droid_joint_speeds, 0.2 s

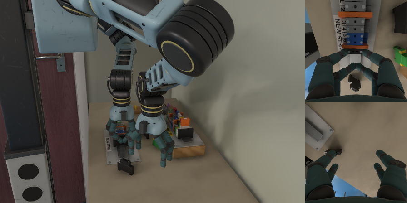R joints 69 63 -125 134 -139 62 -42, 234 -213 97, -1 0 -100, 62 -79 0, 92, tips 19 -54 131, 19 54 131, -19 53 131, -19 -54 131. L joints 52 9 -114 105 -135 76 102, 197 -25 52, 0 0 -100, 99 -14 -1, 26, tips 19 18 130, 19 -24 131, -19 -6 127, -19 5 126. Torso joints 857. Base. Camera -5 -832 542, 34 86 -39, 94 -35 3

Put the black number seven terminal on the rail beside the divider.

[-0.01, 0.00, -0.01, 0.01, -0.02, 0.00, 0.01, 0.18, 0.000, 0.000, 0.000, 0.000, 0.000, 0.000, 0.000, 0.000, 0.000, 0.000, 0.000, 0.000, 0.00, 0.00, 0.00, 0.02, -0.01, 0.02, 0.01, 0.90, 0.000, 0.000, 0.000, 0.000, 0.000, 0.000, 0.000, 0.000, 0.000, 0.000, 0.000, 0.000, 0.002, 0.000, 0.000, 0.00]
